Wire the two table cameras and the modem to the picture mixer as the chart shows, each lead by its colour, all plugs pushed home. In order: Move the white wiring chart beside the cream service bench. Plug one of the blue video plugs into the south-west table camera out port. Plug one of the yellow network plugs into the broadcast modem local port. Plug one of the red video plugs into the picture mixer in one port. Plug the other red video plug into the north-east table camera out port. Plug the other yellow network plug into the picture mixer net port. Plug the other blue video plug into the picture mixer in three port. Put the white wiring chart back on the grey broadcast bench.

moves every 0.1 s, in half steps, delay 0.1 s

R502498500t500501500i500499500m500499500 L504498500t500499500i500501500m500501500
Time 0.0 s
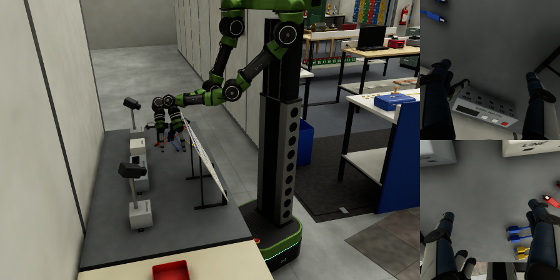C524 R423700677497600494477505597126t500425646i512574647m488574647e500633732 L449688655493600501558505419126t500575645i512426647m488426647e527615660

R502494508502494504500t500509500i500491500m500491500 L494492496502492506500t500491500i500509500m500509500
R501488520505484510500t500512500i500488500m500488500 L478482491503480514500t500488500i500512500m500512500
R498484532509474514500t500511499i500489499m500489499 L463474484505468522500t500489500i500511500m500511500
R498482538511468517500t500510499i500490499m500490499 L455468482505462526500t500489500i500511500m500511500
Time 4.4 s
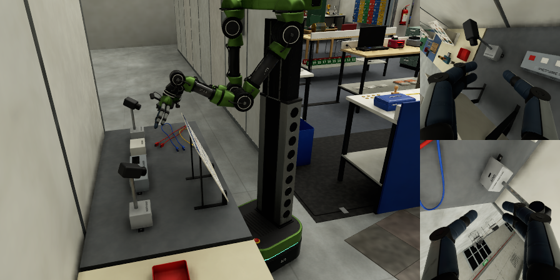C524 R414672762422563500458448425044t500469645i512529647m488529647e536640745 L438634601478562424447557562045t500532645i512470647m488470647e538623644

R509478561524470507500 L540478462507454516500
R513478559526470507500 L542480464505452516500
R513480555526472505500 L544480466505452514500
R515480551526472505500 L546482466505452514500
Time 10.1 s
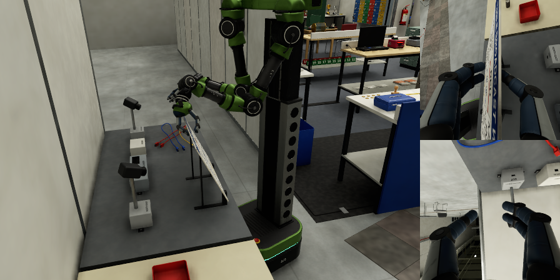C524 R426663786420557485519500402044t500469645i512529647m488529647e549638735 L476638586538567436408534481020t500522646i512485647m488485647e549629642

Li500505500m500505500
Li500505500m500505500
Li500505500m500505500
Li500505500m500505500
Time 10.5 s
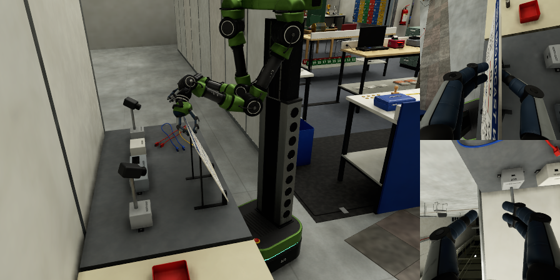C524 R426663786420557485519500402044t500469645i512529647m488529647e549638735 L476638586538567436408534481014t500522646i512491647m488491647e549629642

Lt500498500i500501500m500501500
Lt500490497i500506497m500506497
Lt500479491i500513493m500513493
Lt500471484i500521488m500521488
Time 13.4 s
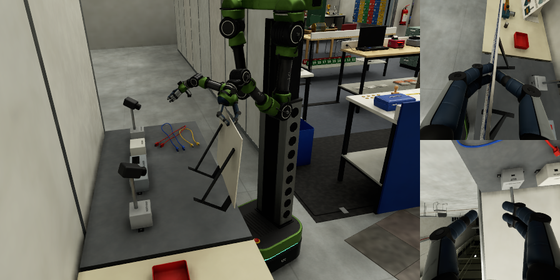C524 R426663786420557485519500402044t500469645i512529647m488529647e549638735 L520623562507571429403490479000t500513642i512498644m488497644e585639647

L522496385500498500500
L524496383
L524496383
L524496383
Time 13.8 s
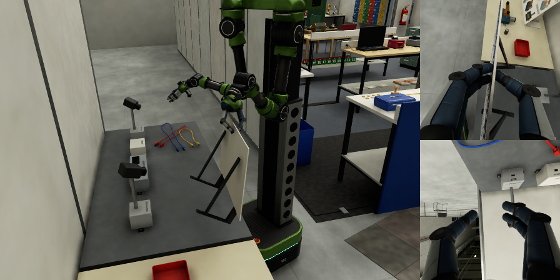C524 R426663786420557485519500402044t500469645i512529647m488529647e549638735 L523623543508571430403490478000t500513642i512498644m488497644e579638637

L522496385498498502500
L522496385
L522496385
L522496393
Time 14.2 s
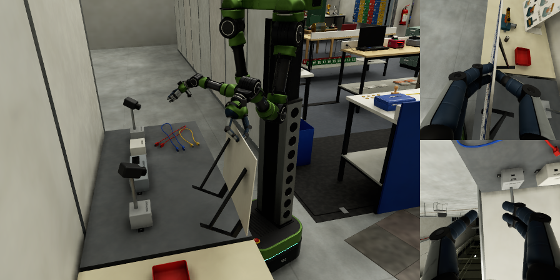C524 R426663786420557485519500402044t500469645i512529647m488529647e549638735 L527623523509571430403490478000t500513642i512498644m488497644e575635625

L516496427
L510496462
hold
Lt500477488i500519489m500522486
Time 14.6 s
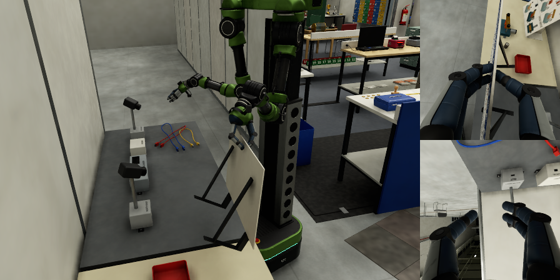C524 R426662786420557485519500402044t500469645i512529647m488529647e549638735 L529623511509571430403490477000t500513642i512498644m488497644e574632619

hold
hold
hold
hold
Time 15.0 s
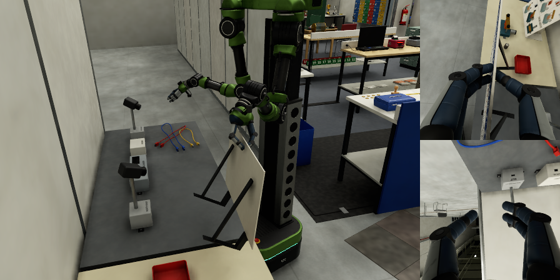C524 R426663786420557485518500402044t500469645i512529647m488529647e549638735 L529623511509570429403490478000t500513642i512498644m488498644e574632619

L500496506
hold
L500496506
hold
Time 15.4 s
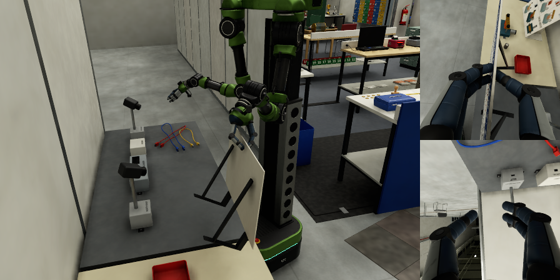C524 R426663786420557485519500402044t500469645i512529647m488529647e549638735 L529623511509570429403490478000t500513643i512498644m488498644e574632619

hold
L514508507500496502500
L526520509500494502500
L532530510500492500500
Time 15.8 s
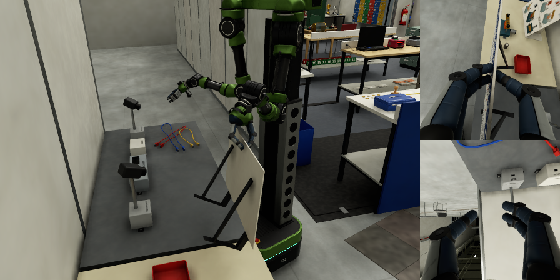C524 R426663786420557485519500402044t500469645i512529647m488529647e549638735 L530624511509570430403489477000t500513643i512498644m488498644e575633620

L528532509
L514530505500496498500
L498526502
L476520497500498494500
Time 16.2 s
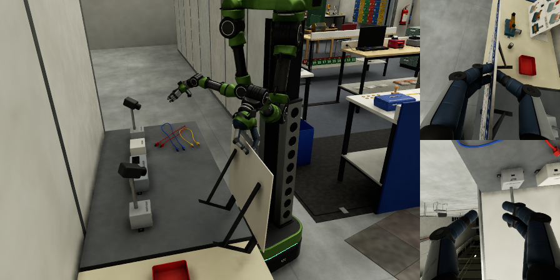C524 R426663786420557485518500402044t500469645i512529647m488529647e549638735 L533630512512571430404490474000t500513643i512499644m488498644e577634623

L456512494503500488500
L440504491505500484500
L431498488505500480500
L427496486505500480500
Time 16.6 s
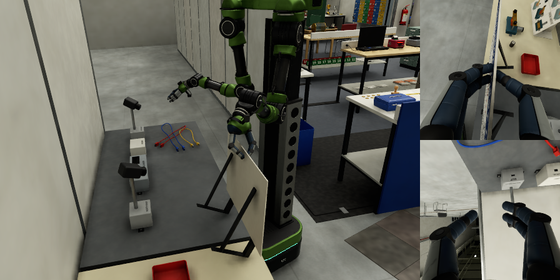C524 R426663786420557485519500402044t500469645i512529647m488529647e549638735 L526632510517571432404497473000t500513643i512499644m488498644e571632619

L425498486505500478500
L425502486505500478500
L425504486505500478500
L427508488505500480500
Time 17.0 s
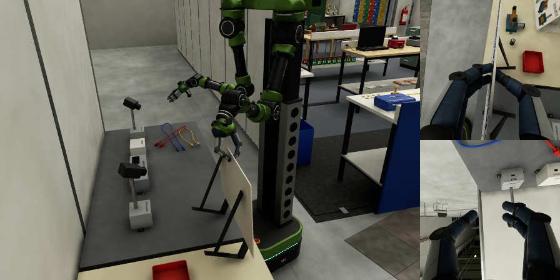C524 R426663786420557485519500402044t500469645i512529647m488529647e549638735 L514633507526570434404510473000t500513643i512498644m488498644e562626612

L429510488505502480500
L435510489505502482500
L442512491505500484500
L450514491505500486500
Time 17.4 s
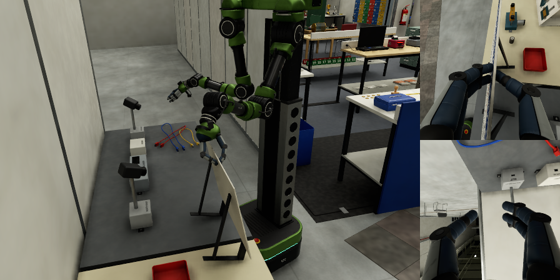C524 R426663786420557485519500402044t500469645i512529647m488529647e549638735 L502634505534569436406522474000t500513643i512498644m488498644e552619607

L456516494505500486500
L462516494505500488500
L464518496505500488500
L464520496505502490500
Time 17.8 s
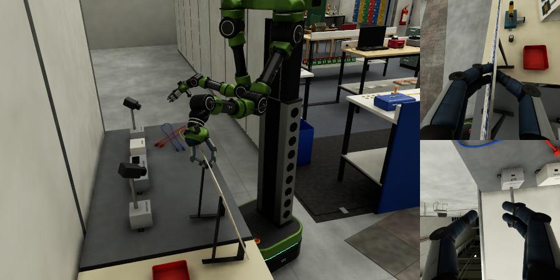C524 R426663786420557485518500402044t500469645i512529647m488529647e549638735 L495636503540567437408530474000t500513643i512499644m488498644e546613604

L466520494505502490500
L478516497t500477488i500519488m500523485
L490512499502500496500
hold
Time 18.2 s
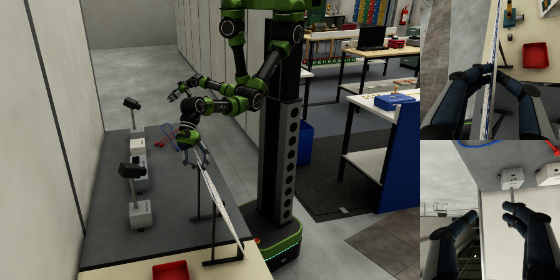C524 R426663786420557485518500402044t500469645i512529647m488529647e549638735 L489638502543566438410535475000t500513643i512499644m488498644e541608602

hold
hold
hold
L506508504502500500500t500488495i500510495m500512494
Lt500500499i500501500m500501500
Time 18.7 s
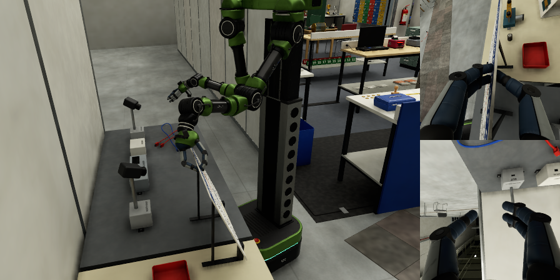C524 R426663786420557485518500402044t500469645i512529647m488529647e549638735 L489638502543565438410536475000t500513643i512499644m488498644e541607602

Lt500501500i500499500m500499500
Lt500502500i500497500m500497500
L508506502t500502500i500496500m500496500
Lt500508501i500486501m500486501
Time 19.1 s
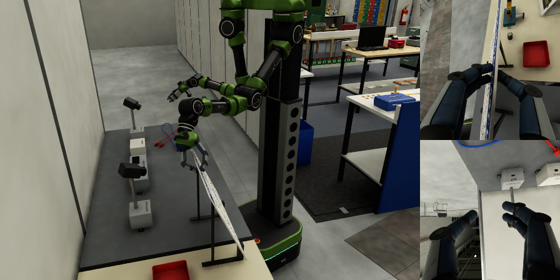C524 R426663786420557485519500402044t500469645i512529647m488529647e549638735 L489639502543566439410536475004t500517643i512496644m488495644e541608602

Lt500513502i500483502m500484502
Lt500514502i500485502m500486502
Lt500512501m500492501
hold
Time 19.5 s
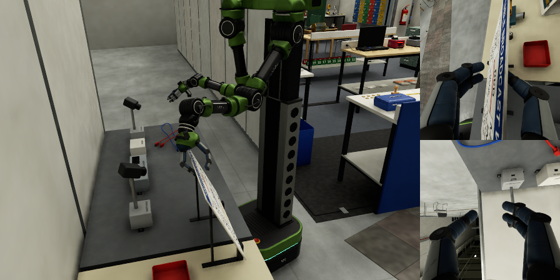C524 R426663786420557485519500402044t500469645i512529647m488529647e549638735 L489639502543566439410536475035t500532645i512480646m488479646e541608602

L498488500t500498500i500498500m500498500
L494470500t500492500
L488452497500500502500t500490500
L486444499
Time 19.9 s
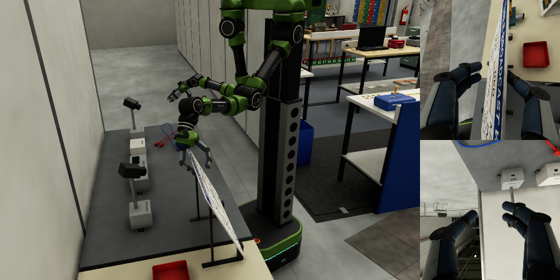C524 R426663786420557485519500402044t500469645i512529647m488529647e549638735 L488636502543566439410536475033t500528645i512478646m488477647e540607601

L484440497t500495500
L484438499500500502500
L488448499
hold
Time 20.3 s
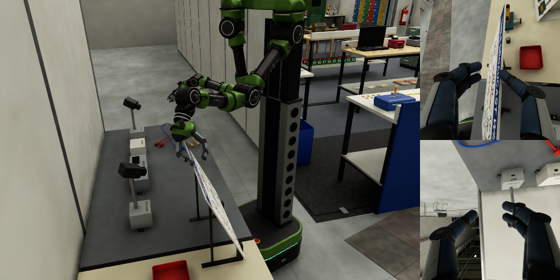C524 R426663786420557485519500402044t500469645i512529647m488529647e549638735 L485626501542567438410535475029t500523645i512478646m488477647e538603599

Lt500501500
Lt500501500
hold
hold
B502497499
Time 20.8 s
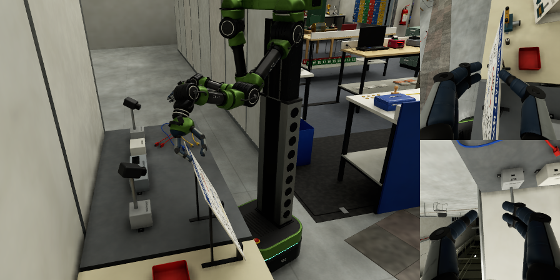C524 R426663786420557485519500402044t500469645i512529647m488529647e549638735 L485625501542567439410535475029t500524645i512478646m488477647e537602599

B507487496
B513474493
L492496510498500500500 B519463490
L485494513 B524454487
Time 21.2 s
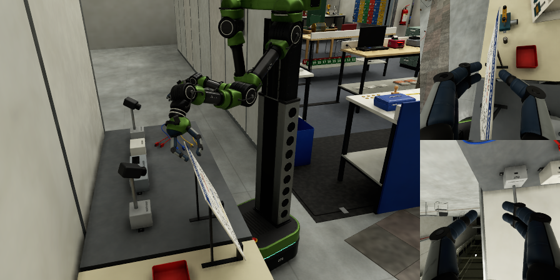C524 R421661792419557487517501401044t500469645i512529647m488529647e540638742 L476625505541567438409534477029t500524645i512478646m488477647e525602606

B527450485
B526450486
B523455487
B519464490
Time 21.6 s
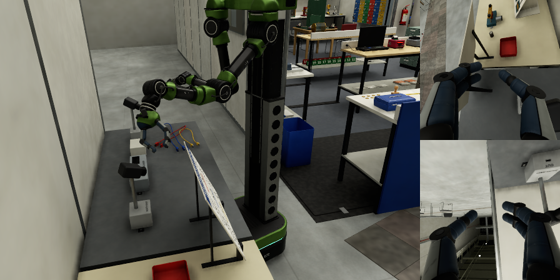C524 R401664812419558490513500401044t500469645i512529647m488529647e521638755 L443625525539566436408535480029t500524645i512478646m488477647e500602620

B513476493
B506489497
hold
hold
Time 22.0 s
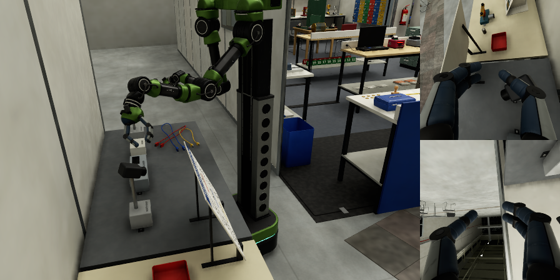C524 R395663820419558491511500401044t500469645i512529647m488529647e515637759 L432625532538566435408534482029t500524645i512478646m488477647e493602625

hold
hold
hold
hold
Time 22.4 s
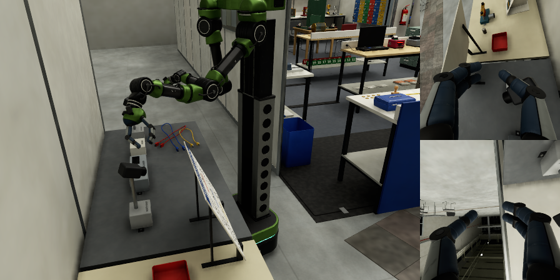C524 R396662819419557491511500401044t500469645i512529647m488529647e515638760 L433625530537567435408534482029t500524645i512478646m488477647e493602625

hold
hold
hold
hold
